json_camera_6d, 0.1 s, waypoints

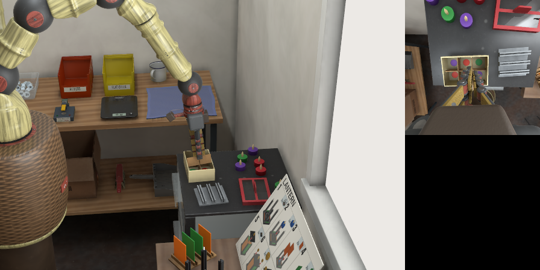R -12 67 2264, 10 85 51, 17 49 -86, 1. Camera 1255, 0 -87 -49
{"arm": {"position": [-0.012, 0.067, 2.264], "rotation": [0.981, -0.174, 0.091, 0.166, 0.489, -0.856], "gripper": 0.001}}

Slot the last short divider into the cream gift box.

{"arm": {"position": [-0.007, 0.086, 2.276], "rotation": [0.986, -0.103, 0.133, 0.167, 0.488, -0.857], "gripper": 0.000}}
